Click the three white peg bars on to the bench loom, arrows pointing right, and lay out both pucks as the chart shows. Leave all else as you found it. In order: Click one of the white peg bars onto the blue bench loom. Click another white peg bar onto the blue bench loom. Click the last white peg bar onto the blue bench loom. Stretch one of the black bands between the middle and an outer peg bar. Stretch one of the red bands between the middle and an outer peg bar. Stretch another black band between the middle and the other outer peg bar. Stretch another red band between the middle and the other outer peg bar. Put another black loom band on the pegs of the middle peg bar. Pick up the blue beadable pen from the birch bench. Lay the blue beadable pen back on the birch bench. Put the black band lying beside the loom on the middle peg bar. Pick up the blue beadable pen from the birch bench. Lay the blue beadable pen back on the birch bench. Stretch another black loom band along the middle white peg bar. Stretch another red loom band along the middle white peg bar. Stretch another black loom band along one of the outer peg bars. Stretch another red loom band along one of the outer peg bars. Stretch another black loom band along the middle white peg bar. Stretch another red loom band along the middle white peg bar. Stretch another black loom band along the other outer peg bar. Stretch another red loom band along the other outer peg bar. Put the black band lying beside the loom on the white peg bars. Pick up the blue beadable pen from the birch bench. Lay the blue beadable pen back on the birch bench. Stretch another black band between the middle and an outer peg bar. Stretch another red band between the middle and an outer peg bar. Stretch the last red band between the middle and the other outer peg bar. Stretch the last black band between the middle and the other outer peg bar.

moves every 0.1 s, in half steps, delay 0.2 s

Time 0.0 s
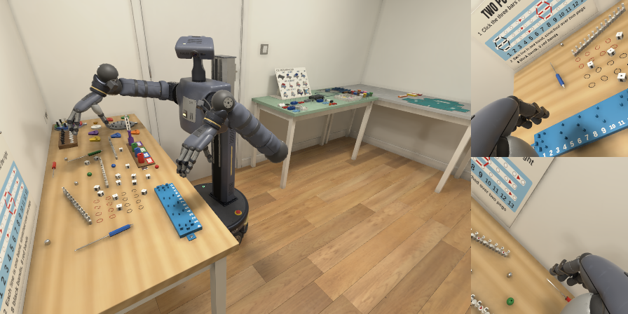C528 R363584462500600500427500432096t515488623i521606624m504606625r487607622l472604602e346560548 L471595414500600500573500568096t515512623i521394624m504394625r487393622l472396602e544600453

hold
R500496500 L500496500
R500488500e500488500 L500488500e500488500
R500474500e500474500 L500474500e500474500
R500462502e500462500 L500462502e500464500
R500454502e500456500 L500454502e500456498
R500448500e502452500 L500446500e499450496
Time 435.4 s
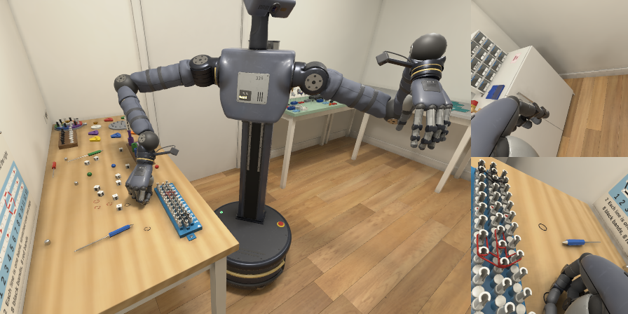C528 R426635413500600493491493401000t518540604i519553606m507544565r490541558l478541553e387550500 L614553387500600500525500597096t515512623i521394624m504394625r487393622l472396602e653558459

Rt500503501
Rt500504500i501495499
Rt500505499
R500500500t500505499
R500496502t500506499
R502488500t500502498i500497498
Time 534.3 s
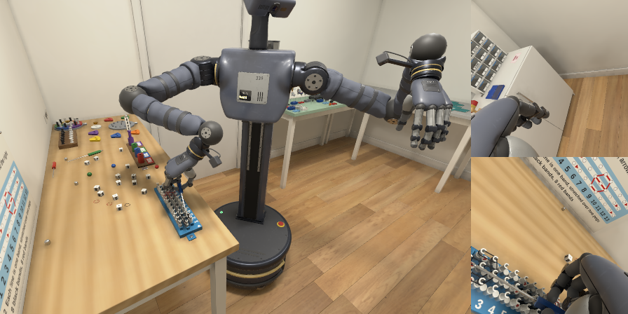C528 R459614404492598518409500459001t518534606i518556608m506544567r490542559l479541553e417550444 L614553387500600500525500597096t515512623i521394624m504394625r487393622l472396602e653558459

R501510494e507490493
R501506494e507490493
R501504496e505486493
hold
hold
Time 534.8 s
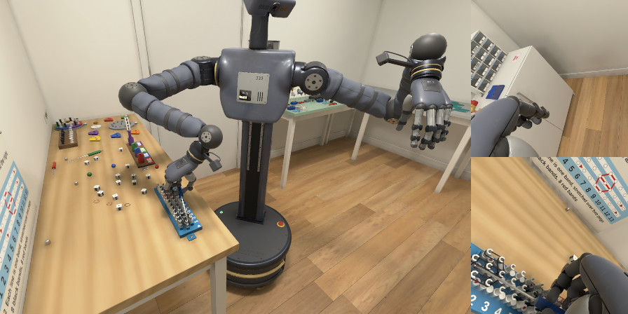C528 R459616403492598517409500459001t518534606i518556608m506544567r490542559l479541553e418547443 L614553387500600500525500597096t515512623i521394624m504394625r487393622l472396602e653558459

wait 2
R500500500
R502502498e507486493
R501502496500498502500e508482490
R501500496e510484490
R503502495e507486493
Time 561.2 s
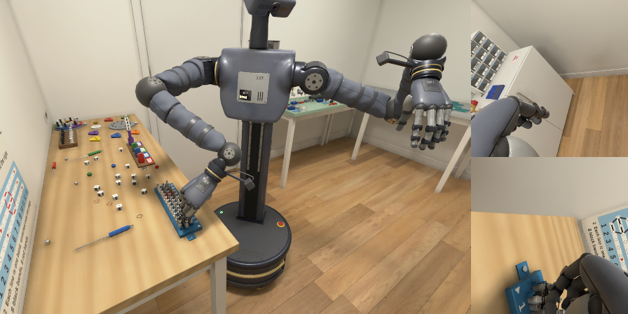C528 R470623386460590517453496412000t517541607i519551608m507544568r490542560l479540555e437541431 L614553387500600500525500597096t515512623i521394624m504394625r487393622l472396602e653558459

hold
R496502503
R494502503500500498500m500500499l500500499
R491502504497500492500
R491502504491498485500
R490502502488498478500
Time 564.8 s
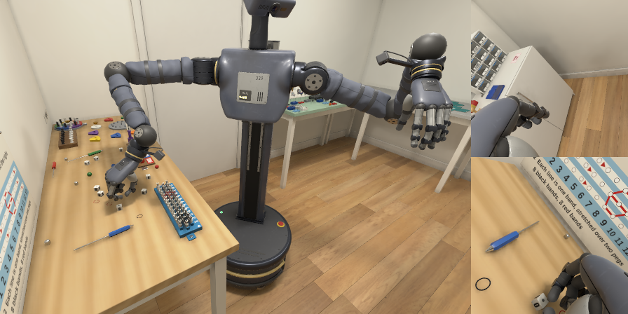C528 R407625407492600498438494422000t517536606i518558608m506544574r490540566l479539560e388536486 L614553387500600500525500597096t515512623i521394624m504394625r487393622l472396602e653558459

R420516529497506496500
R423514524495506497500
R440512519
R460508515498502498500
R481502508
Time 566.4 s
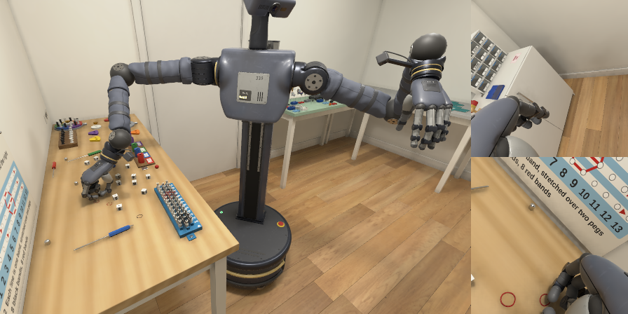C528 R384632414495600495433493426000t517536606i518558608m506544574r490540566l479539560e386540499 L614553387500600500525500597096t515512623i521394624m504394625r487393622l472396602e653558459

R502510500
R500506500
hold
hold
Ri500499499
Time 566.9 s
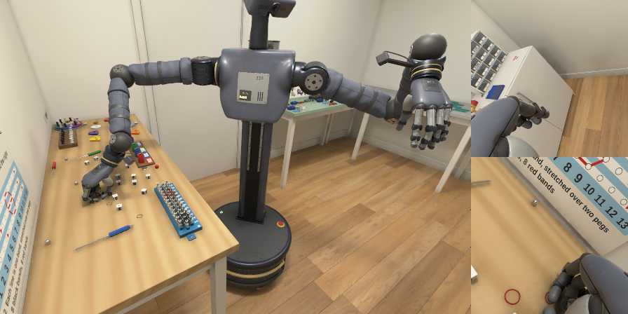C528 R384634413495600495433493426000t517536606i518558607m506544574r490540566l479539560e386541498 L614553387500600500525500597096t515512623i521394624m504394625r487393622l472396602e653558459

Rt500501500i500498499m500500497r500500497l500500498
Rt501502499i501497499l500500497
Rm500500497r500500497l501500497
Ri500499500m500500497r500500497l501501497
Rt500502500i500499500m500500497r500500497
Ri500499500m500500497r500500497l500500498
Rt500502500i500498500m500500497r500501498l500500498
Rm500500497r500501498l500501498
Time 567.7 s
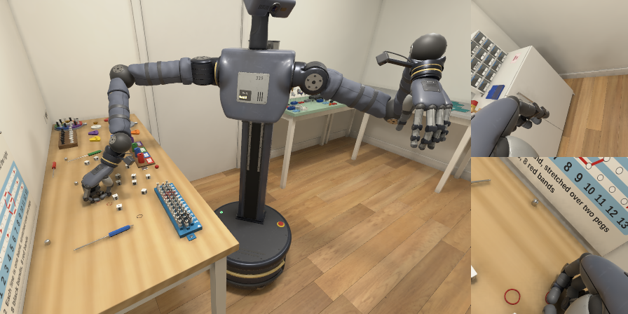C528 R384635413495600495433493426000t518539605i519555606m506544568r490540560l479540554e386541497 L614553387500600500525500597096t515512623i521394624m504394625r487393622l472396602e653558459

Rt500502500i500498500m500501498
Rm500501498r500501498l500501499
hold
Rt500502499i500498499r500501499
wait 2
R500498500t500501500i500498500
R500494500i500499500m500500501
R500494500r500500501l500500501
Rm500500502
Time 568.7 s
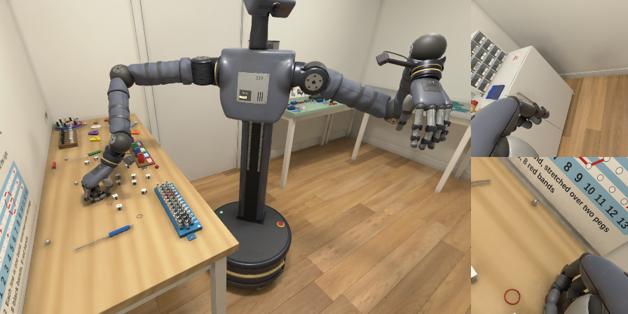C528 R384634413495600495433493426000t518541605i519553607m506545564r490542557l478541552e386540498 L614553387500600500525500597096t515512623i521394624m504394625r487393622l472396602e653558459

hold
R500498500t500501500r500500501
R500490500m500499501l501499501
R500480500m500499501r500500501
R500468500m500500501
R500460502m500500501r500499501l500500501
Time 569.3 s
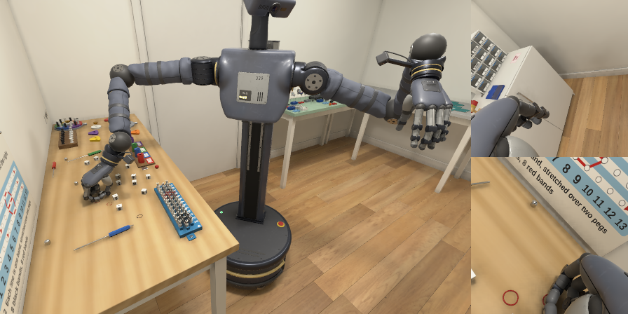C528 R384632413495600495433493426000t518541605i519553607m507544567r490542559l479541554e386540499 L613553387500600500525500597096t515512623i521394624m504394625r487393622l472396602e653558459

R498452500
R500452500
R500458500
R500470500
R498484500
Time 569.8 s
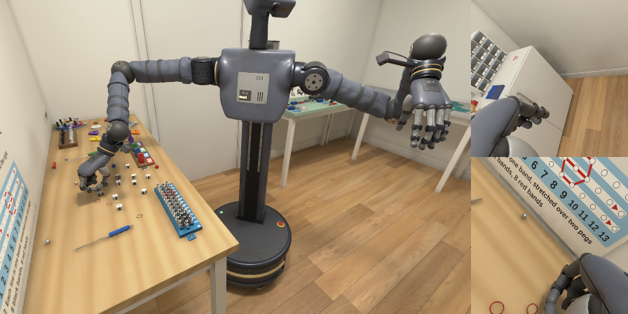C528 R384621414495600495433493426000t518541605i519553607m507544567r490541560l478540555e385537504 L614553387500600500525500597096t515512623i521394624m504394625r487393622l472396602e653558459

R500496500
hold
hold
R500502500m500500501
R500506500t500499500i500501500m500500502r500500502l500500501
R500510500t500497501i500503501r500499503l500500502
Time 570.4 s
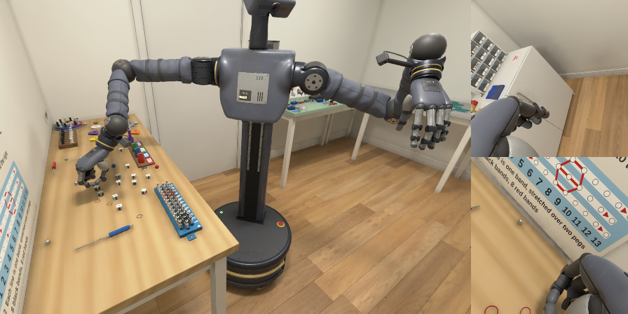C528 R384618414495600495433493426000t518541605i519553607m507544568r490541560l478540555e385536505 L614553387500600500525500597096t515512623i521394624m504394625r487393622l472396602e653558459

R500514500t500496501i500504501m500500502r500498503
R500514500m500500502r500499503l500500502
R498516500i499502500m500500505
R498516500t500499500r500501502l501499503
R500514500m500500502
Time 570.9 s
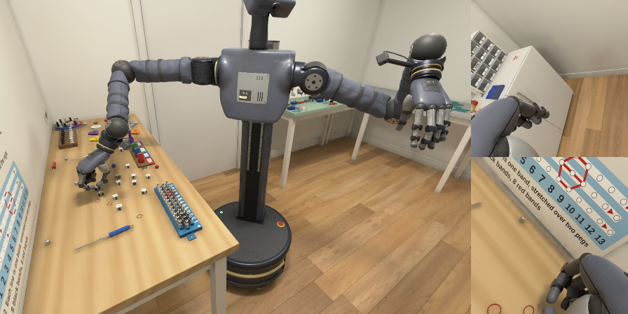C528 R384621413495600495433493426000t518537606i519557608m507543571r490539564l478540557e385537504 L614553387500600500525500597096t515512623i521394624m504394625r487393622l472396602e653558459

R500514500m500500501l500499501
R500516500
R500518500
R500518500
R502518502
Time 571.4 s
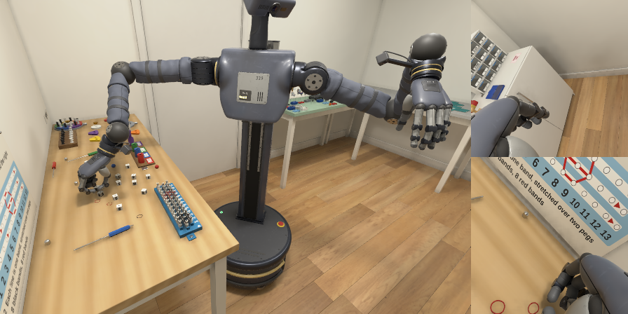C528 R384626413495600495433493426000t518536606i518558608m507543574r491540566l478539559e385539502 L614553387500600500525500597096t515512623i521394624m504394625r487393622l472396602e653558459

R503516504e500496490
Re501496492
hold
hold
R500504500
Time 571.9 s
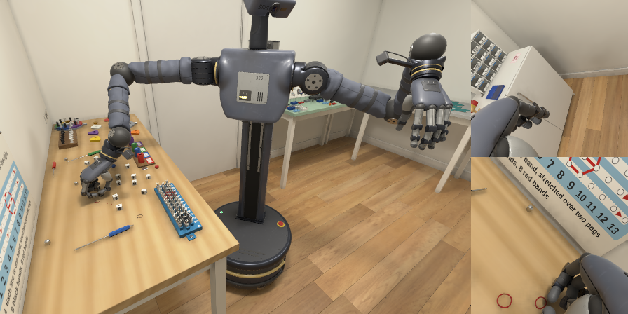C528 R384629414495600495433493426000t518536606i518558608m507543574r491540566l478539559e386539500 L614553387500600500525500597096t515512623i521394624m504394625r487393622l472396602e653558459

R502510502
R502516502
R500520502500500498500
R500518500
R500512500
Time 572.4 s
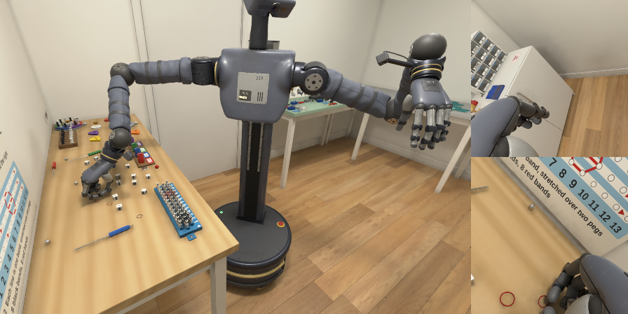C528 R384632414495600495433493426000t518536606i518558608m507543574r491540566l478539559e386540499 L614553387500600500525500597096t515512623i521394624m504394625r487393622l472396602e653558459

R502508500
R500506500
R500504500
hold
hold
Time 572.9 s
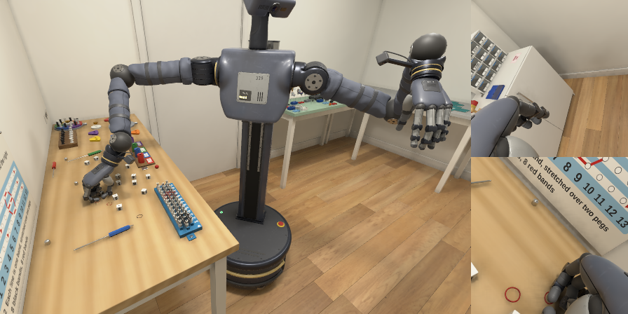C528 R384634414496600495433493426000t517537606i518558608m507543574r491540566l478539559e386541498 L614553387500600500525500597096t515512623i521394624m504394625r487393622l472396602e653558459

hold
R500502500t500502501i500496500
Rt500503501i501495500
hold
Rt500503500i501495500
Rt500503500i500495499
Rt500503500
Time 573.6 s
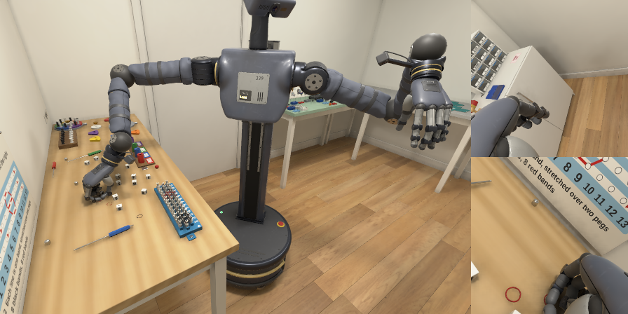C528 R384634414496600495433493426000t517540606i519553608m507543574r491540566l478539559e386541498 L614553387500600500525500597096t515512623i521394624m504394625r487393622l472396602e653558459

Rt500504500i500496499
Rt500504500i501496499
Rt500502499i500499499
Rt501503498i501497498m500500499
Rt501505497i501495497m500500497r500500497l501501498
Ri501495497
Rm500500497l501501497
Rm500500497r500500497
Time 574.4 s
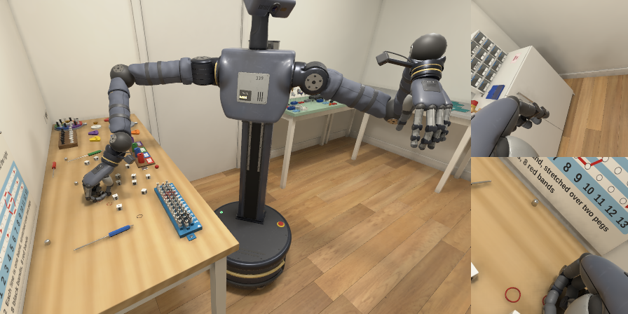C528 R384634414496600495433493426000t518541607i520551608m507543572r491540564l479540558e386541498 L614553387500600500525500597096t515512623i521394624m504394625r487393622l472396602e653558459

Rm500500497l500500498
R498502500m500500497r499500497l500500498
R498500500t501504498m500500497l500500498
R498496500r500501498l500501498
R500488500i501496498m500501498
R500480500m500501499r500502499
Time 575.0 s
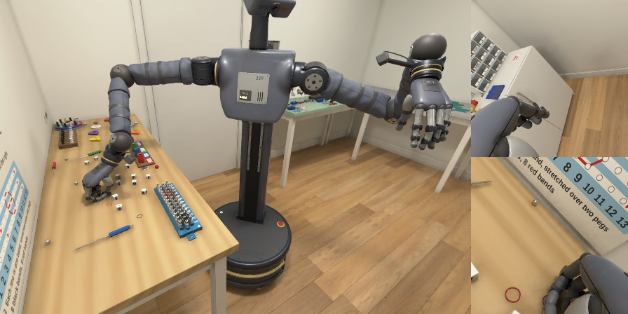C528 R384634414496600495433493426000t518541607i519551608m507544567r490540560l479540554e386540499 L614553387500600500525500597096t515512623i521394624m504394625r487393622l472396602e653558459

R500470502r499501500
R500462502t500503498m500500501l500500501
R500454500r500500501
R500452500
R500456500l501499500
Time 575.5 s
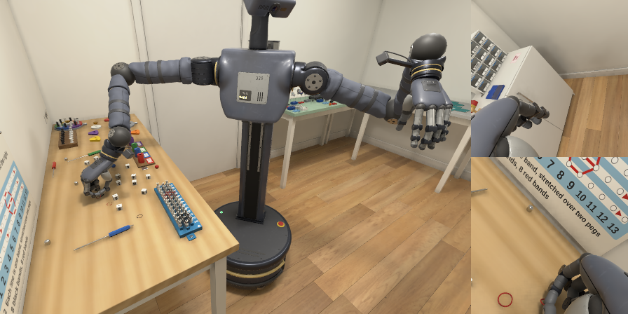C528 R384627414496600495433493426000t518541607i520551608m507544566r490542559l478541554e385538503 L614553387500600500525500597096t515512623i521394624m504394625r487393622l472396602e653558459

R500466500
R500482500
Rm500500501
hold
hold
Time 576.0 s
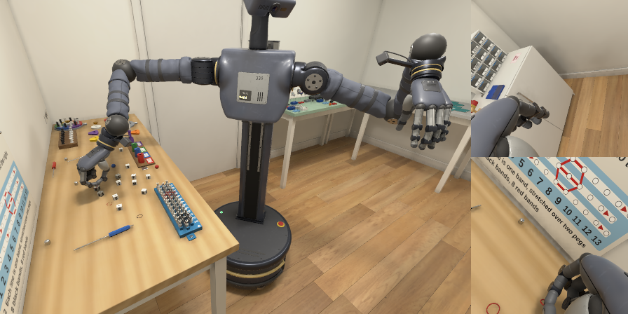C528 R384618414496600495433493426000t518541607i520551608m507544567r490542559l479540554e385537506 L614553387500600500525500597096t515512623i521394624m504394625r487393622l472396602e653558459

R518500497502498500500
R540498495504494497500
R566498492505492495500e500494476
R581498489507492495500e501492463
R589496488509490494500
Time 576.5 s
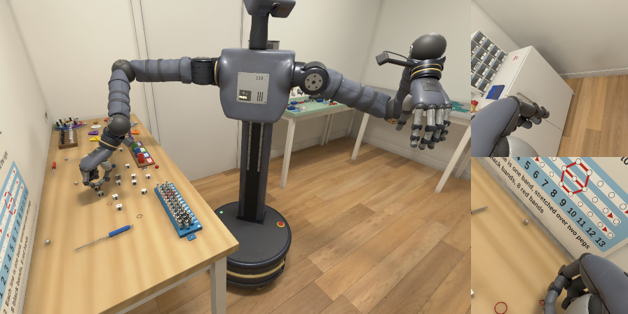C528 R390618414497600497435496424000t518541607i520551608m507544568r490542559l479540554e385536503 L613553387500600500525500597096t515512623i521394624m504394625r487393622l472396602e653558459

R590498490509490494500
R590498490509490494500
R591498487509490494500
R591498487509490494500e511494439
R590498490509490492500e517496438
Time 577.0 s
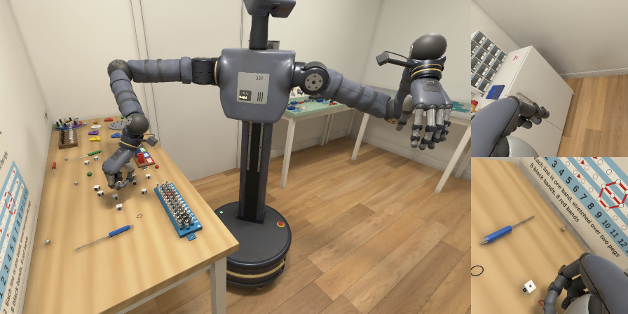C528 R414617411502600504442505419000t518541607i520551608m507544568r490542559l479540554e387536490 L613553387500600500525500597096t515512623i521394624m504394625r487393622l472396602e653558459

R590496490509490492500e517496440
R590498490509490494500e523500435
R587498488507490495500e527500434
R583500489507492495500e527502438
R562510493505494495500e524508453
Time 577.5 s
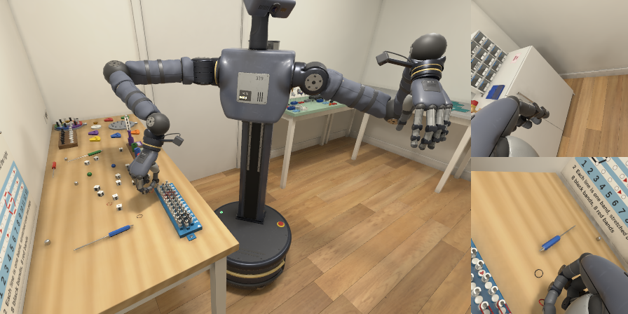C528 R438617409507599513450514415000t518541607i520551608m507544568r490542559l479540554e392535474 L614553387500600500525500597096t515512623i521394624m504394625r487393622l472396602e653558459

R538520497503496495500e519510468
R518524499e509512484
R504524501
R501518506
R503510508
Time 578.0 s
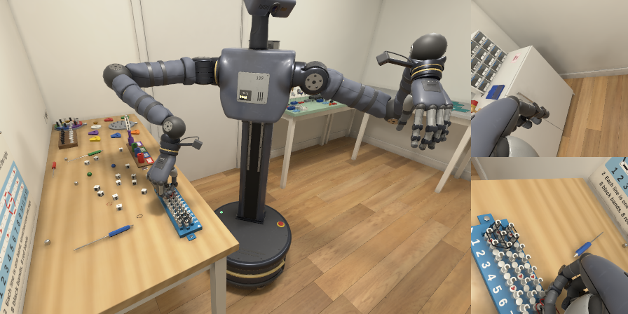C528 R450621407509598516454519413000t518541607i520551608m507544568r490542559l479540554e396538466 L614553387500600500525500597096t515512623i521394624m504394625r487393622l472396602e653558459

R506508509
R506504509500498502500
R506504509501498506500
R506502509502498512500
R507502507504498520500
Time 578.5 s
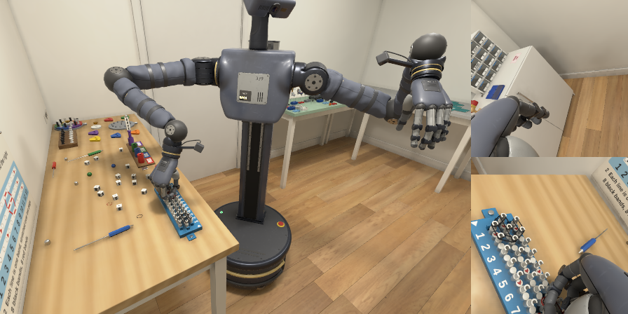C528 R451623409508598516454518413000t518541607i520551608m507544568r490542559l479540554e397539465 L614553387500600500525500597096t515512623i521394624m504394625r487393622l472396602e653558459

R509500504507496527500
R509500502507496529500
R506500501509496529500
R506500499509496527500e544494449
R506500499509498527500
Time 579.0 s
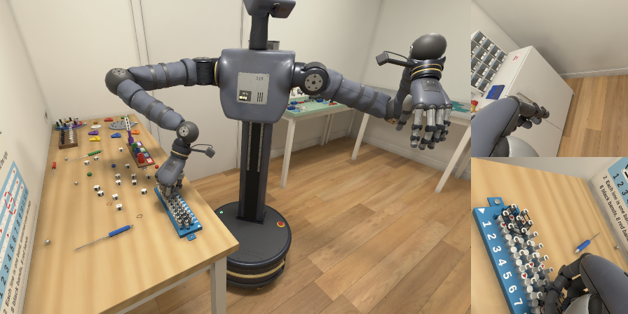C528 R452623411487597520453512412000t518540607i520551608m507544568r490542559l479540554e404539455 L614553387500600500525500597096t515512623i521394624m504394625r487393622l472396602e653558459

R507500503505498526500i500497498
R507502507500498524500r500500501l500500501
R508502511491498520500
R506500513486500515500
R501500514489500508500
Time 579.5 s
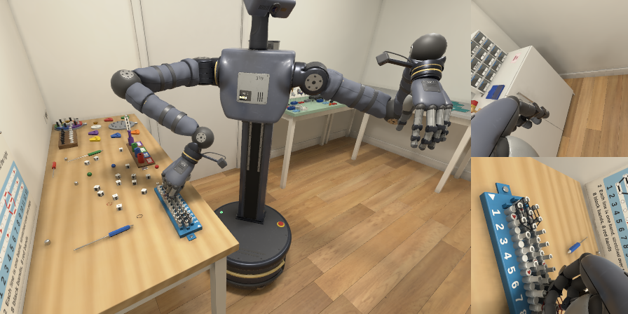C528 R453623411465591523453505412000t518541607i519551608m507544568r490541560l479540554e414540445 L614553387500600500525500597096t515512623i521394624m504394625r487393622l472396602e653558459

R496500513494500503500
R494500509
R493502507
R493502505
hold
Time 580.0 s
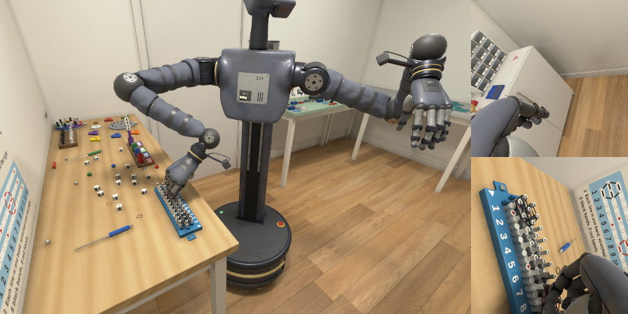C528 R453623413460590517453496412000t518541606i520551608m507544568r490541560l478540555e415541445 L614553387500600500525500597096t515512623i521394624m504394625r487393622l472396602e653558459

hold
hold
R496502503
R494504503500500498500
R491504504497500492500
R489504504493498485500
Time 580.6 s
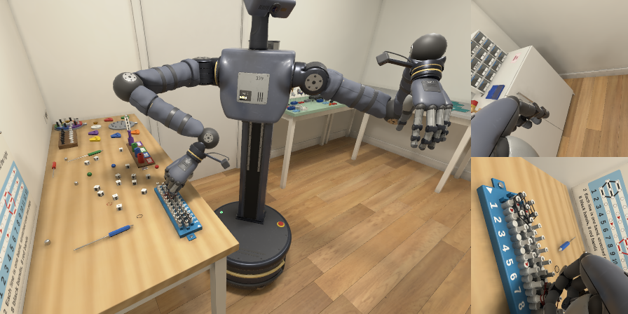C528 R452623414460590517453496412000t518541606i519551608m507544568r490541560l478540555e414540445 L614553387500600500525500597096t515512623i521394624m504394625r487393622l472396602e653558459

R489504504490498477500e462490537
R492502501487498476500
R494500501488500480500
R496500501491500483500
hold
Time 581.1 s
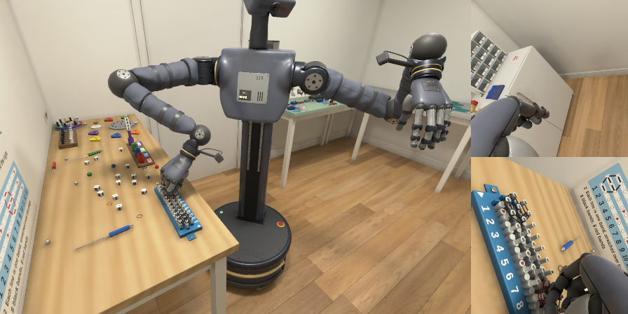C528 R450623414475596509454496411000t518541606i520551608m507544568r490541560l478540555e405539454 L613553387500600500525500597096t515512623i521394624m504394625r487393622l472396602e653558459

hold
hold
R500502500500500498500
R500502500502500498500t500502499i500499499m500499501r500500501
Rt500498500i499503500m500500502r500500502l501499502
R498500500504500499500t500496500i499506500m499501504l501498503
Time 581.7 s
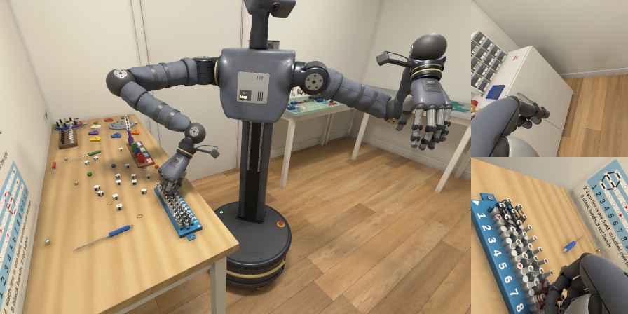C528 R450624414481598506453497412000t517541606i519551608m507544568r490541560l478540555e403539457 L614553387500600500525500597096t515512623i521394624m504394625r487393622l472396602e653558459

R498498500504500497500t500496500i499506500r500500502
R500494498504500497500t500496500m500500502r500500502l500500502
R499486496502502498500t500498500m500500502
R493480495500504500500r500500502l500500501
R477482496496512501500m500500501l500500501
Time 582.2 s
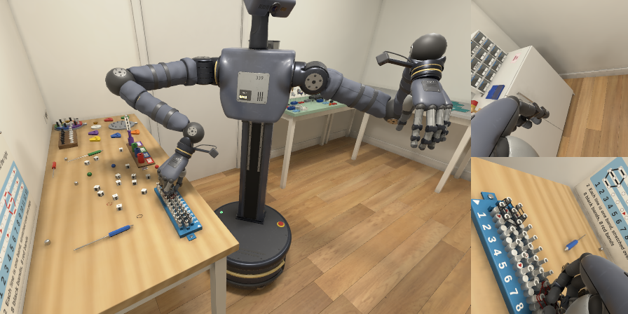C528 R450623414483598509453500412000t517537606i518558608m506545572r490541564l479539558e402538457 L613553387500600500525500597096t515512623i521394624m504394625r487393622l472396602e653558459

R461486497494522499500m500499501r500499501
R442492496492532499500r500499501e484494523
R433496498492536499500m500499501
R430498497490538500500
R433498498490538500500
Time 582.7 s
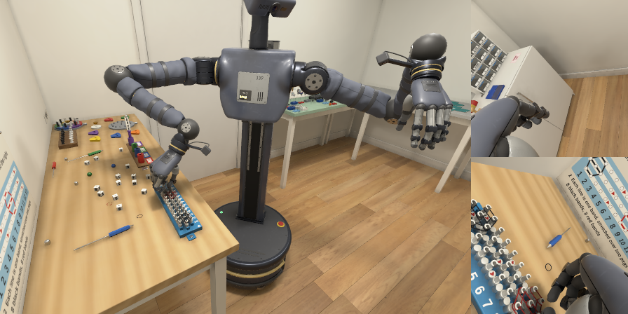C528 R441619413485599508438497422000t517536606i518558608m506544574r490540566l479539559e398536463 L613553387500600500525500597096t515512623i521394624m504394625r487393622l472396602e653558459

R433504498492538499500
R432510496491538498500e488504523
R430518497491538498500e491504518
R432522494491536498500
R432524494493536497500
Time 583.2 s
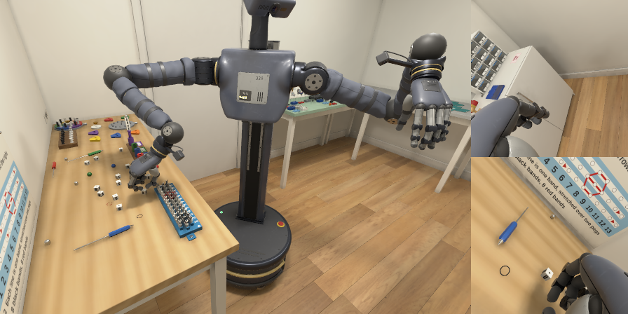C528 R424620412488599505416493446000t517536606i518558608m506543574r490540566l479539559e395538469 L614553387500600500525500597096t515512623i521394624m504394625r487393622l472396602e653558459

R432524494493538497500
R434526496493538497500
R438524495493534497500
R451518497494526499500e500504500
R465512498496520499500
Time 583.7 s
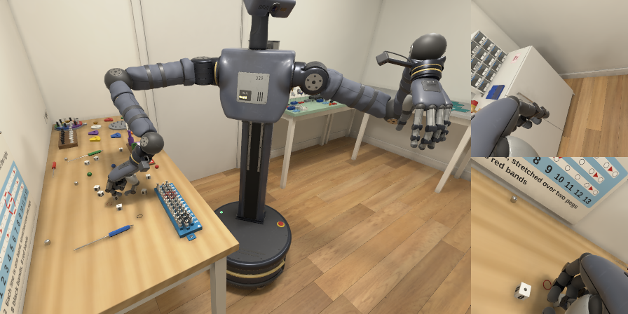C528 R405627410493600501402493481000t517536606i518558608m506543574r490540566l479539559e393542473 L614553387500600500525500597096t515512623i521394624m504394625r487393622l472396602e653558459

R484506499
hold
hold
R500504498500500502500
R498508498
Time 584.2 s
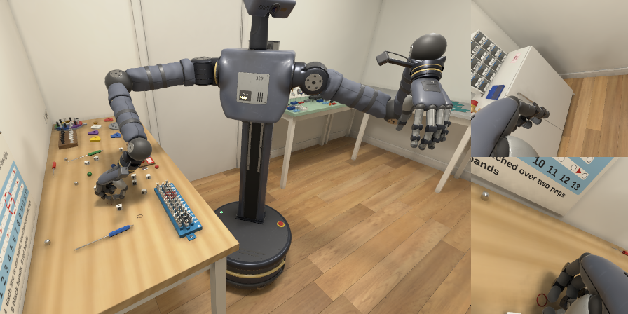C528 R398629409494600499400494493000t517536606i518558608m506543574r490540566l479539559e393542472 L614553387500600500525500597096t515512623i521394624m504394625r487393622l472396602e653558459

R498514498
R498518498498500500500
R498516500
R500512500
R500510500
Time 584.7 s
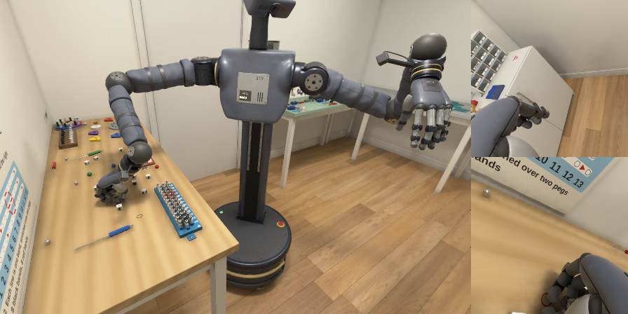C528 R398633409493600499400493493000t517536606i518558608m506543574r490540566l479539559e394544471 L614553387500600500525500597096t515512623i521394624m504394625r487393622l472396602e653558459

hold
R500502500
R500502500
hold
Rt500500501
Rt500501500i500498499
R500500500t501503499i501496498m500500497r500500497l500501498
Rl501500497
Rm500500497r500500497l501500497
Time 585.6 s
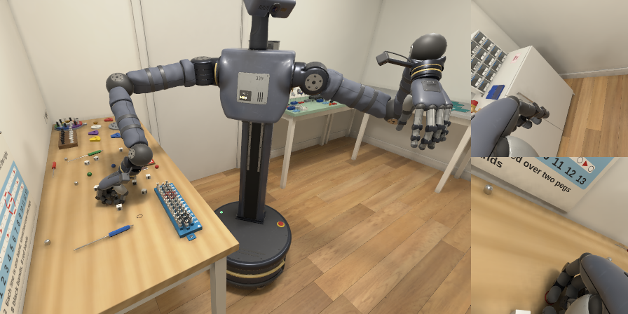C528 R398634409493600499401493493000t517537606i519557607m506543573r490540565l479539559e394545471 L614553387500600500525500597096t515512623i521394624m504394625r487393622l472396602e653558459

Ri500498500m500500497r500500497l501501498
Rt500500502i500499502m500500503r500500503l500500503
Rt499502502i500497502
Rt499503501i500497501
Rt499504500i500496499
Rt500505500i501495499
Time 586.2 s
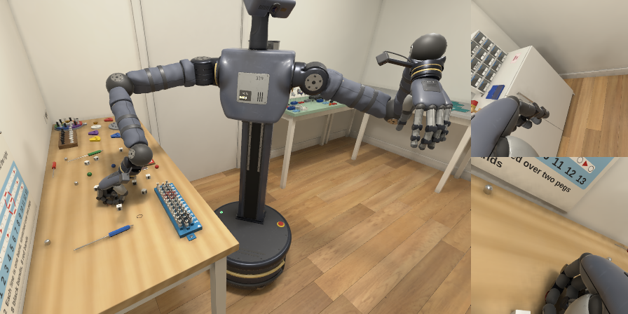C528 R398634409493600499401493493000t518540607i519553608m506543573r491540565l479539559e394545471 L614553387500600500525500597096t515512623i521394624m504394625r487393622l472396602e653558459

hold
Rt501505499i501495498
Rt500502498i500498498
Rt501504497i501495497m500500499r499500499l500500499
R500500500t501505497i501495497m500500497r500500497l500500497
R500492500t501504497r500500497
R504482499m500500497r500500497l501500497
